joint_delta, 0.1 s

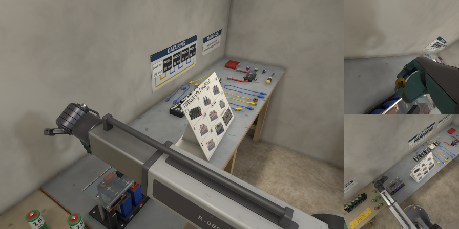R joints -1 97 146 -30 -76 57, 748 -65 220, 0 1 -100, 59 -81 0, 19, tips 15 31 121, 23 64 122, 6 67 123, -8 28 64, -17 31 56. Torso joints 698. Base. Camera 177 283 762, 46 -70 -55, -83 -55 0

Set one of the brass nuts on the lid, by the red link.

R553520464592576286485t501517494i499493498m500487495r500500499l500500500 B500500500
